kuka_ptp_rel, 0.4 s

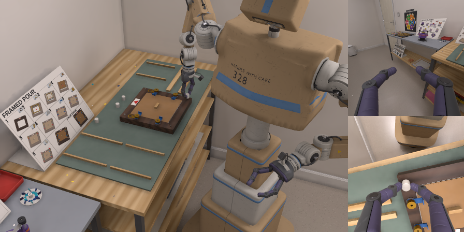R joints 67 138 -147 133 -18 -24 52, -84 -453 872, 0 0 -100, 100 8 0, 14, tips 0 -16 145, 0 16 146. L joints -21 41 -49 131 38 -17 98, 330 180 970, 90 -33 -27, -35 -94 0, 42, tips 0 30 146, 0 -29 147. Torso joints 583. Base. Camera 1165 511 1937, -61 -51 -61, -65 76 1

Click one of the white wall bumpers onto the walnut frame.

R: PTP_REL {A1 1.95, A2 0.79, A3 -0.34, A4 -0.67, A5 -1.52, A6 -0.27, A7 -0.40}
R: GRIP(0.3)
L: PTP_REL {A1 0.02, A2 -0.03, A3 -0.03, A4 -0.30, A5 -0.04, A6 0.22, A7 0.15}
L: GRIP(42.5)
SET_torso({t1 1.3})
